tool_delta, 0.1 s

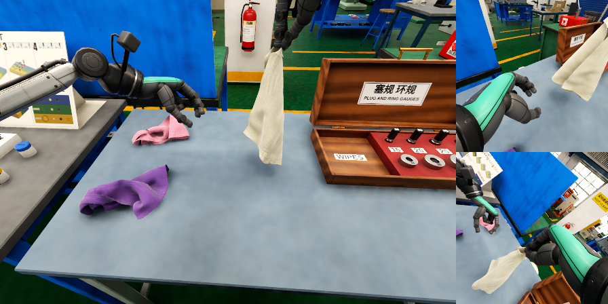R 98 105 389, -13 97 22, -50 -25 83, 0, tips 16 43 124, 24 49 125, 7 45 124, -10 43 56, -22 41 51. L -88 279 415, 59 77 -25, -39 -1 -92, 34, tips 15 -22 124, 24 -71 125, 6 -71 125, -10 -40 66, -21 -39 60. Base. Head 4 36. Camera 444, -1 70 72, 100 1 0

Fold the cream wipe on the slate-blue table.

R500500500t502521491i496489495m498493496r500500500l500500500 L513495513500516501501t500500500i500500500m500500500r500500500l500500500 B500500500
